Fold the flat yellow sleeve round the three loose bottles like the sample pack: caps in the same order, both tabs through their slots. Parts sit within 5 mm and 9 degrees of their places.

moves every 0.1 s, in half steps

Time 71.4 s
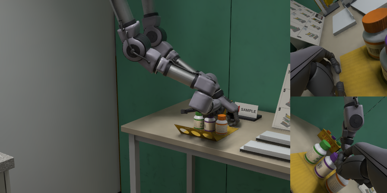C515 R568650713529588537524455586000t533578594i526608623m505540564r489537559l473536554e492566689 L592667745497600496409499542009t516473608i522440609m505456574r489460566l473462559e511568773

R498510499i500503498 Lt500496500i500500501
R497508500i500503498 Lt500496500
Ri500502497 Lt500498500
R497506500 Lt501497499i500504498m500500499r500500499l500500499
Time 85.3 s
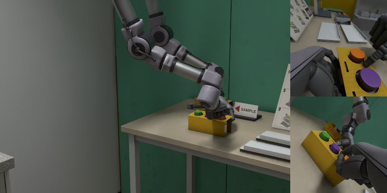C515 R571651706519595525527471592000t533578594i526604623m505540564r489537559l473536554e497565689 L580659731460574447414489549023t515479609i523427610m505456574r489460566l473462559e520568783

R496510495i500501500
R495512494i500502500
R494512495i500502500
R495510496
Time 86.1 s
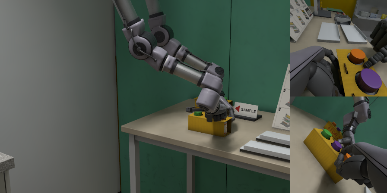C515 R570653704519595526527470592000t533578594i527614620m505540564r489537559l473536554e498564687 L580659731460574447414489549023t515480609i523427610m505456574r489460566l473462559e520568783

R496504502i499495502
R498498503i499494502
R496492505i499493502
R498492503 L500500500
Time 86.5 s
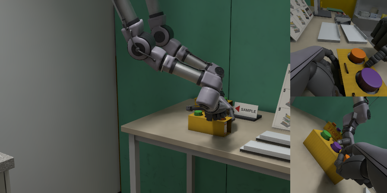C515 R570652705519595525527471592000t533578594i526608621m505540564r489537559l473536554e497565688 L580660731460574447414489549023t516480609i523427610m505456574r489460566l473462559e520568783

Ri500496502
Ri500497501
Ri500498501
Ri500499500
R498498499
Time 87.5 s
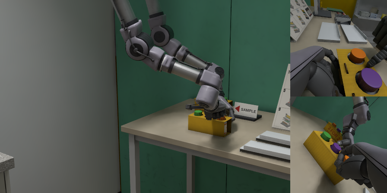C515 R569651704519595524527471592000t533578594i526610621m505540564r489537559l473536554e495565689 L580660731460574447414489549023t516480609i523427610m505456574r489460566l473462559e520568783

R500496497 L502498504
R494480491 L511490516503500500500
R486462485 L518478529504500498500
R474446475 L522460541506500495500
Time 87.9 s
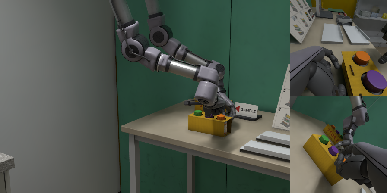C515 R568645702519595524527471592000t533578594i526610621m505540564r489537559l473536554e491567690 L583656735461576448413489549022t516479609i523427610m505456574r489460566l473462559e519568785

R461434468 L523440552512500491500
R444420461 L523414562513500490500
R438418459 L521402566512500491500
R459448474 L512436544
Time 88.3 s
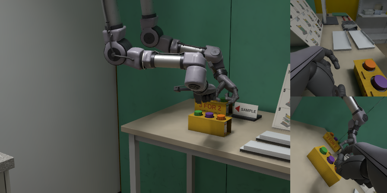C515 R556628694519595524527472592000t533578594i526610621m505540564r489537559l473536554e475570690 L588639749467583455413490548022t516479609i523427610m505456574r489460566l473463559e509570795

R484480491 L504476515
hold
hold
L500500500
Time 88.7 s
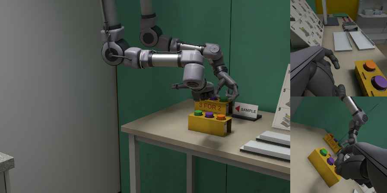C515 R556627694519595524527471592000t533578594i526610621m505540564r489537559l473536554e472570690 L588638749466583455413490548022t516479609i523427610m505456574r489460566l473462559e508570797

hold
hold
hold
hold
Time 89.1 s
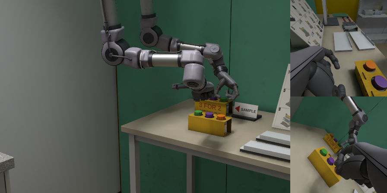C515 R556628694519595524527471592000t533578594i526610621m505540564r489537559l473536554e472570690 L588638749466583455413490548022t516479609i523427610m505456574r489460566l473462559e508570797

hold
hold
hold
hold
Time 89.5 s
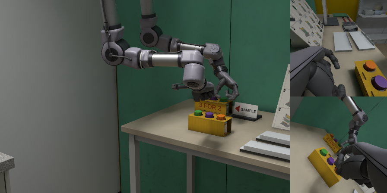C515 R556628694519595524527471592000t533578594i526610621m505540564r489537559l473536554e472570690 L588638749466583455413490548022t516479609i523427610m505456574r489460566l473462559e508570797

done
